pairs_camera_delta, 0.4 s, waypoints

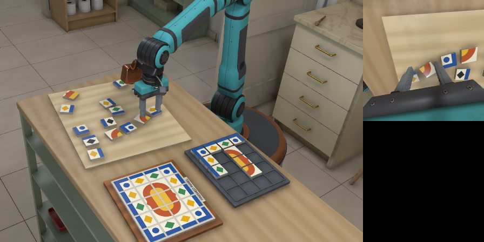R -108 -37 1523, -8 80 60, -78 32 -54, 53. Camera 1824, 9 -80 -60

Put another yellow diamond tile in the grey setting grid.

position x=-156 y=-59 z=+81 rotation rx=+0.4 ry=-2.3 rz=-0.9
